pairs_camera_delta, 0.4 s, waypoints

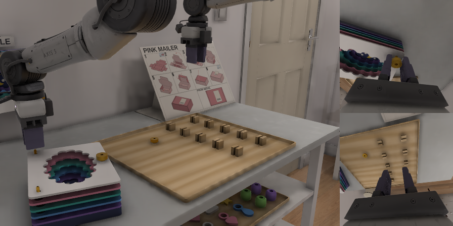R 86 -179 1109, -1 96 29, 74 -19 65, 30. L -314 64 772, 0 96 29, -51 -25 82, 23. Base. Camera 400, 0 -96 -29

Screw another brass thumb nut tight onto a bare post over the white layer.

R: position x=+1 y=+0 z=+0 | L: position x=+0 y=+10 z=+3 rotation rx=-0.1 ry=+0.3 rz=+0.1 grip=-23 | base forward=+0 left=+0 turn_left=+0.0
